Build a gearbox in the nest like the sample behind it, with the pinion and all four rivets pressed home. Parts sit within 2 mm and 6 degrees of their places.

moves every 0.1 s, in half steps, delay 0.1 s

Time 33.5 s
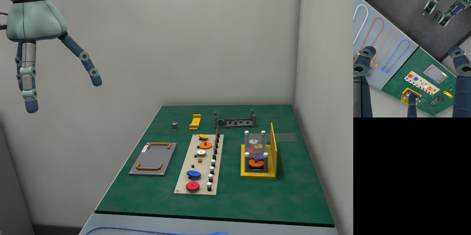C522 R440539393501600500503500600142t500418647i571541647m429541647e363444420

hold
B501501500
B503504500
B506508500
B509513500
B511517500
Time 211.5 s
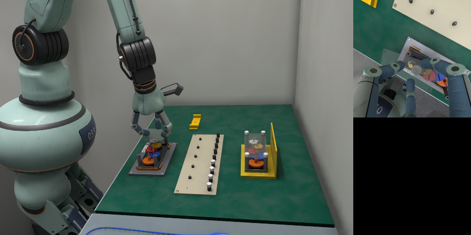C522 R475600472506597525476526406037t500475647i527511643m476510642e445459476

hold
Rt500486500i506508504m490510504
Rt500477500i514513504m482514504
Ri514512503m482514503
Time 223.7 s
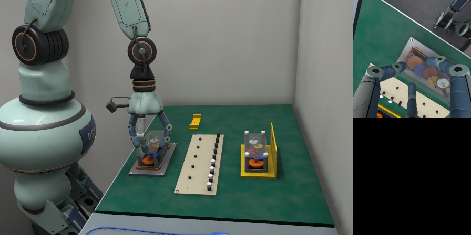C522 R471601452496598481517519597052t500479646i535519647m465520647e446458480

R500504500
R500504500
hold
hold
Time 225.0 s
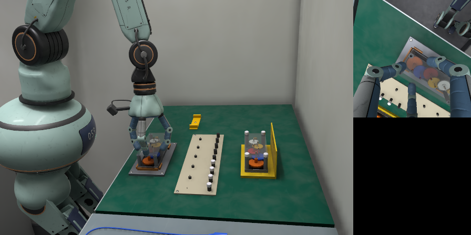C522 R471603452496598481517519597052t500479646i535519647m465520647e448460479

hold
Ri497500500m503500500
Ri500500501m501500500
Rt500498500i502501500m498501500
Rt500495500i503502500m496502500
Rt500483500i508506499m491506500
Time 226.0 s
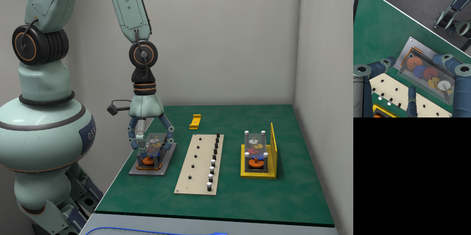C522 R471603452496598481517519597083t500455646i545526647m455526647e448460479

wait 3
Ri499500500
hold
R500496500
R500490500
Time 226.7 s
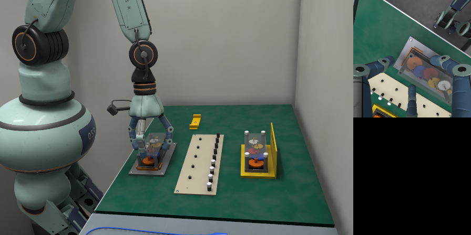C522 R471603452496598481517519597077t500454646i540523647m459524647e447459479

R500484500
R500478500
R500478500
R500482500
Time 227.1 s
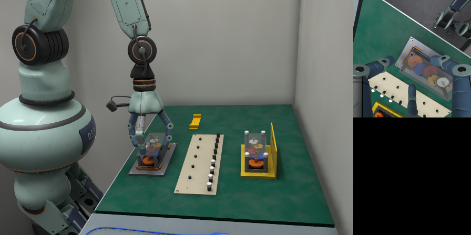C522 R471599452496598481517519597077t500454646i540523647m459524647e444457481

R500490502
hold
hold
hold
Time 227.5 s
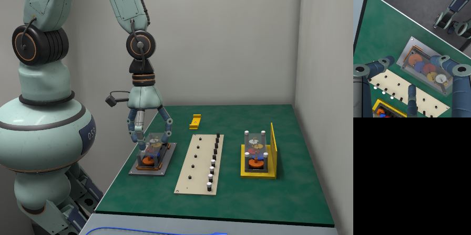C522 R471597452496598481517519597077t500454646i540523647m459524647e443456482

R509492498502508498500t500512500i490494500m510494500
R521482496505514497500
R544482492505520497500t500512500i489494500m511494500
R567488488507526495500t500512500i489494500m511493500
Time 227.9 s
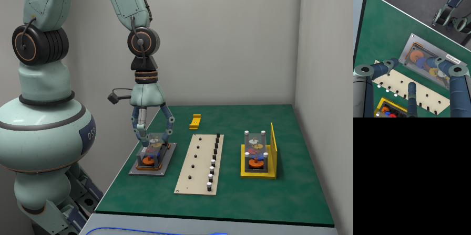C522 R476594451496599484527516595055t500465647i531518647m468518647e443456481

R580496486507528493500t500512500i489494500m512493500
R584502485507530493500t500511500i489493500m511493500
R584508485509528494500t500508497i489493495m512493495
R584514485509528494500t500503500i496497499m504498499
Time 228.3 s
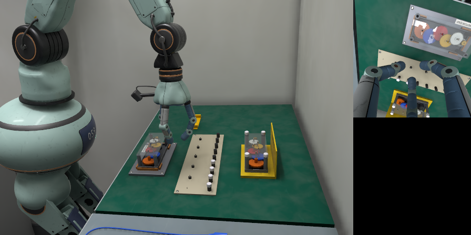C522 R494594448498600491547509588026t500479646i518510646m482510646e450462478

R584520485509528496500t500509497i489494495m512494495
R580524486509528496500t500517492i480489489m521488488
R563532487507526495500t500502499i498499499m503498499
R545540490507522495500t500492504i509505505m490505505
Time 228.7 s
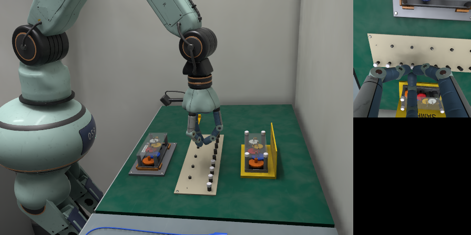C522 R511600445499600498565502576000t500490641i507503640m494503641e460472473

R523538496505514497500
R508532499
R500516500m497502501
R498506500
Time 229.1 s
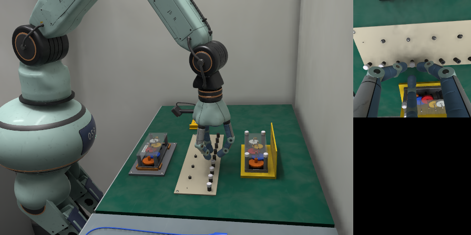C522 R514606445500600500570500572023t500480647i517509646m483509646e463478471

hold
R500500500
hold
R502506500
R502512500
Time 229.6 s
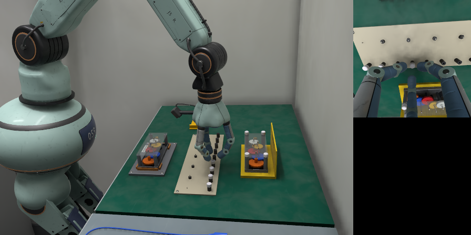C522 R514607445501600500570499572023t500480647i517510646m483510646e464478471

R500516500
R500516500
R500516500
R500512500
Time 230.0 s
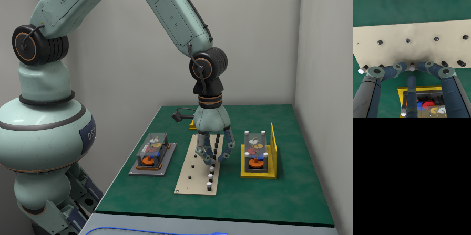C522 R514610445500600500570500572024t500480647i517510646m483510646e465480470

hold
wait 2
Rt500505500i496498500m504498500
hold
Rt500505500i496498500m504498500
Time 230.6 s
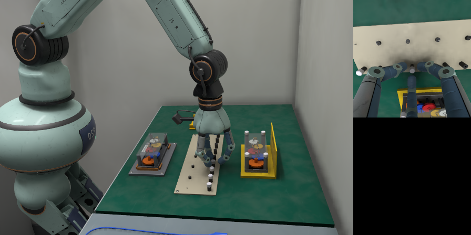C522 R514611445501600500570500572020t500482647i516509647m484509647e465480470

Rt500505500i496498500m505498500
Rt500505500i496498500m504498500
Rt500505500i496498500m504498500
Rt500501500i499500500m505497500
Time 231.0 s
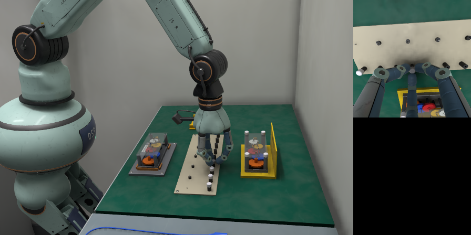C522 R514611445501600500570500572010t500488647i512507647m489507647e465480470

Rt500503498i497498498m503498498
R500502500t500506496i492495495m507496495
Rt500505498i494497497m504497497
Rt500504498
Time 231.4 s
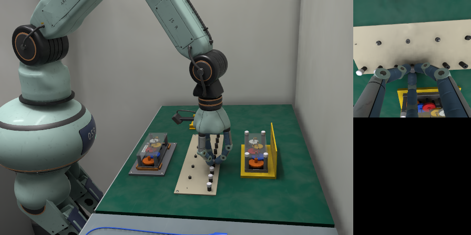C522 R514611445501600500570500572007t500489646i511506646m490506646e465481470

hold
Ri495497498
hold
hold
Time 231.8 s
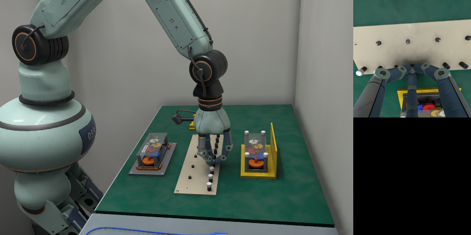C522 R514611445501600500570499572008t500489647i511506647m490506647e465481470

R500482500
R495464505
R471454523
R443454544
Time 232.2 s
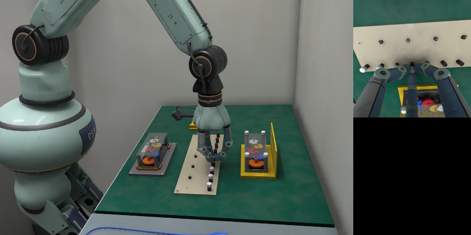C522 R513606446501600500570499572008t500489647i511506647m489506647e462475472

R429462556
R422470561500500502500i494496497m506497497
R419476564t500505498
R417480564i493496496m507496496
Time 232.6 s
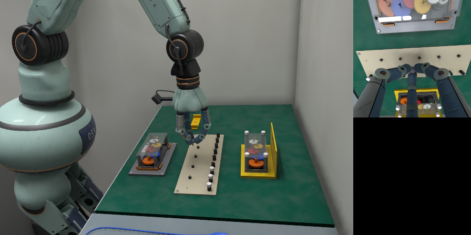C522 R497598458501600499569500572008t500489647i511506647m490506647e451462480

R417486566
R417490564
R422496561t500506497
R434502551
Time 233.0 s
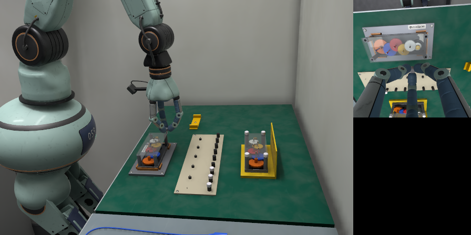C522 R479595472501600499569500572007t500489647i511506646m490506646e442454488

R452510538
R474516522
R488512510
hold
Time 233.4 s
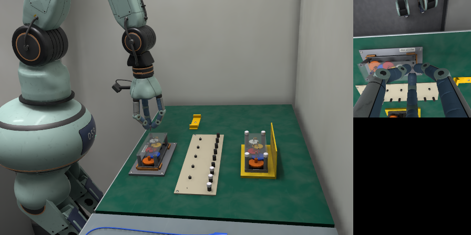C522 R470598479500600500570500572007t500489646i511506646m490506646e441453490

R500500500
hold
hold
R502504500
R502510500
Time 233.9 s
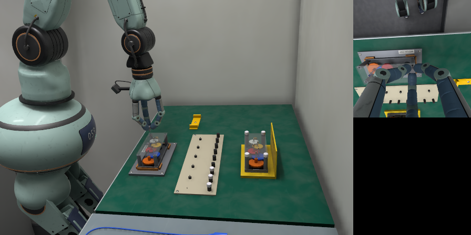C522 R470598480500600500570500572007t500489646i511506646m490506646e442454490

R502512498
R502512498
R500510500
R500508502
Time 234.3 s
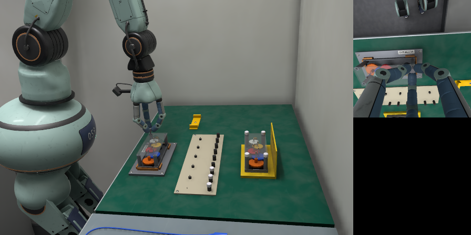C522 R471600479500600500570500572007t500489646i511506646m490506646e444455489

R500506500
R500502500
hold
hold
